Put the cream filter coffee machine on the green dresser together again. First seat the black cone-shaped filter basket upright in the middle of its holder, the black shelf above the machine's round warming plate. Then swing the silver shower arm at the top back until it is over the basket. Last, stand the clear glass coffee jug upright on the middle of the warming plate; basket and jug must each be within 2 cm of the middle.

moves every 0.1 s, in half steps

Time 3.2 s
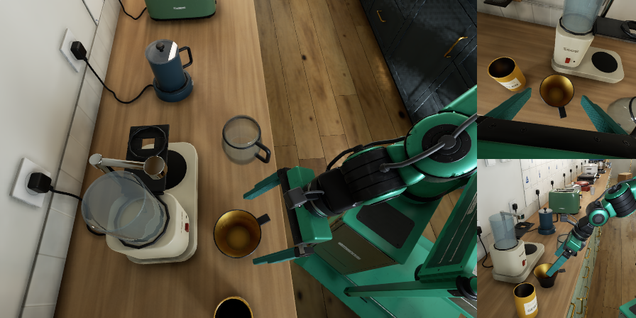C563 R504646283442581492487500599128e629542328

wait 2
R503498496
hold
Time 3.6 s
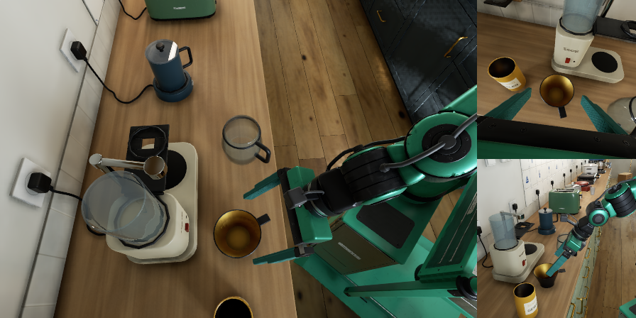C563 R504646283442581492487500599128e629542328

R503498496
hold
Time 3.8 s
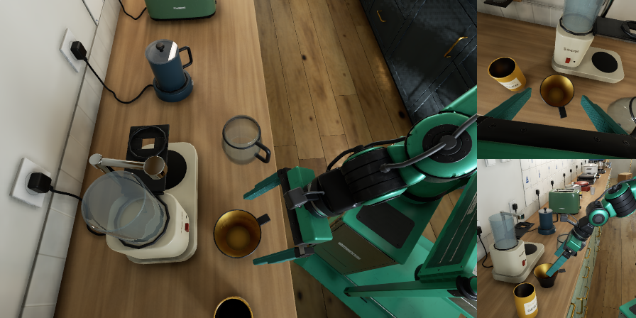C563 R504646283442581492487500599128e629542328

hold
R490510498501500502500
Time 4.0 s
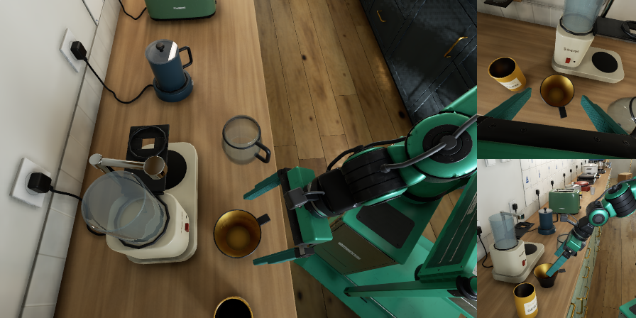C563 R504646283442581492487500599128e629542328

R477522498
R471532497
